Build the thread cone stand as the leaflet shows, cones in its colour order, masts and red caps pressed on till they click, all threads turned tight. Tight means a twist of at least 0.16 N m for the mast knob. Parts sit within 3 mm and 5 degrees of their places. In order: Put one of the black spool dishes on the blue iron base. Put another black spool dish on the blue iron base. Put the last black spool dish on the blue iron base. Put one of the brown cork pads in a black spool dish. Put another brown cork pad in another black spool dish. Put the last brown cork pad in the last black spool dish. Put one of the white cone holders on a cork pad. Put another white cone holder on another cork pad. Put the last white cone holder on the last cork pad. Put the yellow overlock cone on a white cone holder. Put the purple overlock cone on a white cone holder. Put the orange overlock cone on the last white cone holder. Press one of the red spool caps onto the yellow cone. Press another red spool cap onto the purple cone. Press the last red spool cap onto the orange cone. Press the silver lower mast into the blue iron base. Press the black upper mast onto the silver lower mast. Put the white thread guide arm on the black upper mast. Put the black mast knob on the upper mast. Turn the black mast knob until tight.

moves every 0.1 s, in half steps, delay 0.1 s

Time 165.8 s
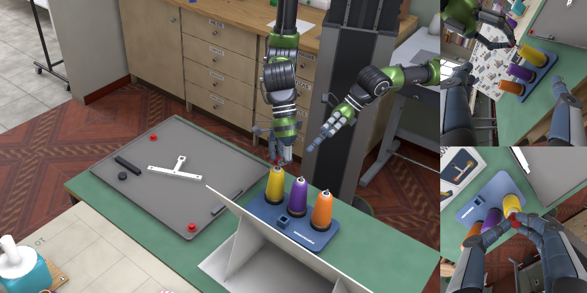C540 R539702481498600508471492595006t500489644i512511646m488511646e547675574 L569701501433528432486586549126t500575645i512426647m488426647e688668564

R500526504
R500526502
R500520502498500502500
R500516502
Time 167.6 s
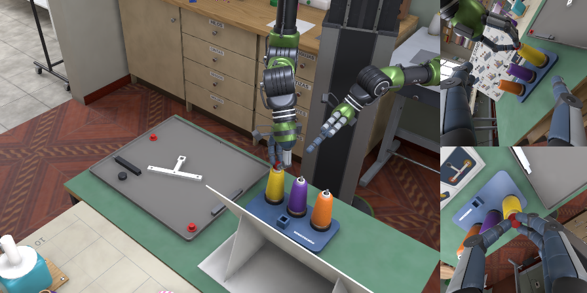C540 R538705481497600507471492595006t500489645i512512646m488512646e547675575 L569701501433529432486586549126t500575645i512426647m488426647e688668564

R502492502t500499500i500501500m500501500
R500490502t500498500i500502500m500502500
R500478502t500497500i500503500m500503500
R496468500t500496500i500504500m500504500
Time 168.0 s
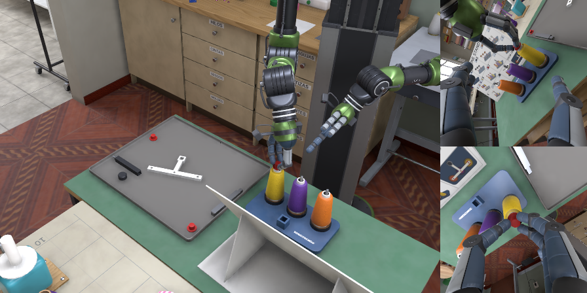C540 R539704481497600507469492595010t500486645i512514646m488514646e547675575 L569701501433529432486586549126t500575645i512426647m488426647e688668564

R479468492500504500500t500492500i500507500m500507500
R456478481500510500500i500506500m500507500
R424508464500520500500t500495500
R396538453502528500500
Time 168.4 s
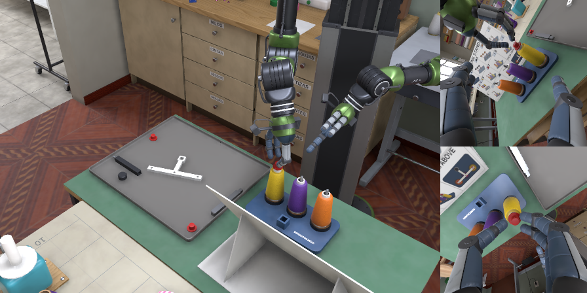C540 R533700478497600507473492596025t500479645i512521646m488521646e546674570 L569701501433529432486586549126t500575645i512426647m488426647e688668564

R377562445502532500500t500498500i500501500
R369574442500534500500
R367578440498536500500
R365578441498536500500
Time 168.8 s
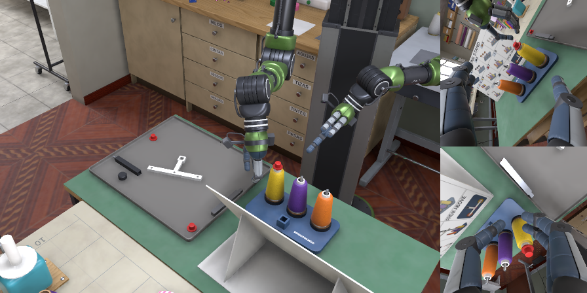C540 R515709470499600509489491599028t500477645i512521646m488522646e540672561 L569701501433529432486586549126t500575645i512426647m488426647e688668564

R367578440498536500500
R367578442498536502500
R373578446498534502500
R386574450498530502500
